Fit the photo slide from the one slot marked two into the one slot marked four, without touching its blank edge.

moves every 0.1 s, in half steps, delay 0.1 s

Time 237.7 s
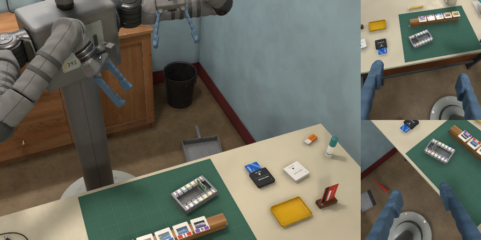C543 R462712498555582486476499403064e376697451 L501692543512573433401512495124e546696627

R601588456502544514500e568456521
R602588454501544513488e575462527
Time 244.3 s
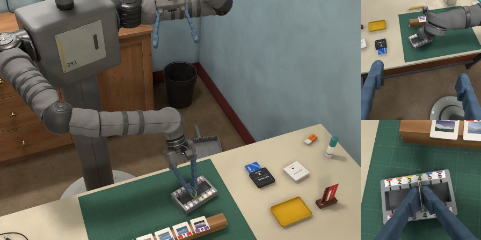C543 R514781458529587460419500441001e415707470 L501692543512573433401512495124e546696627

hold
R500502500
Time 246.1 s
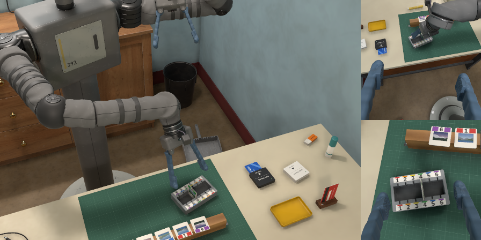C543 R512765461530586459419500441115e413698467 L501692543512573433401512495124e546696627

R487428516
R493458509
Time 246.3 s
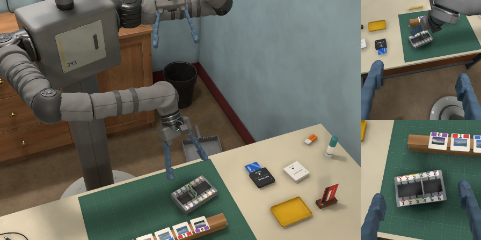C543 R510757463530586459419500441124e411692467 L501692543512573433401512495124e546696627

hold
hold
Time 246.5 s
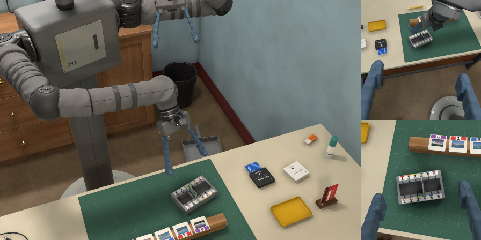C543 R510753464530586459419500441124e411689466 L501692543512573433401512495124e546696627

hold
hold
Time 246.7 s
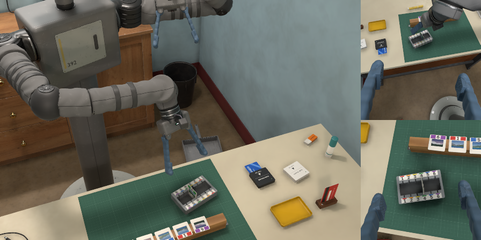C543 R510753464530586459419500441124e411689466 L501692543512573433401512495124e546696627

hold
hold
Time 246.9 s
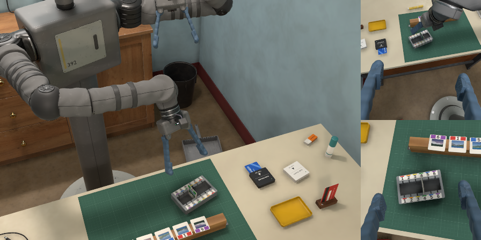C543 R510753464530586459419500441124e411689467 L501692543512573433401512495124e546696627

hold
hold
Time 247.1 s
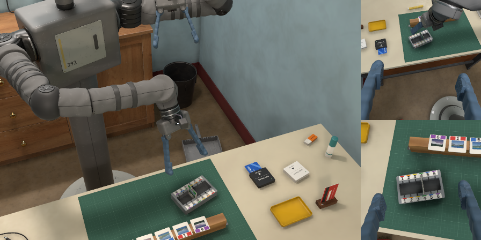C543 R510753464530586459419500441124e411689467 L501692543512573433401512495124e546696627

hold
hold
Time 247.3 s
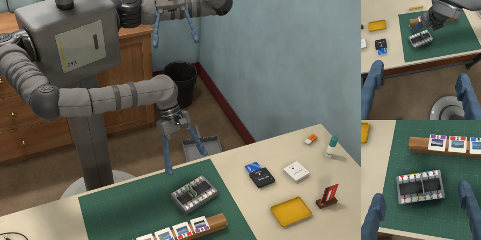C543 R510753464530586459419500441124e411689467 L501692543512573433401512495124e546696627

done
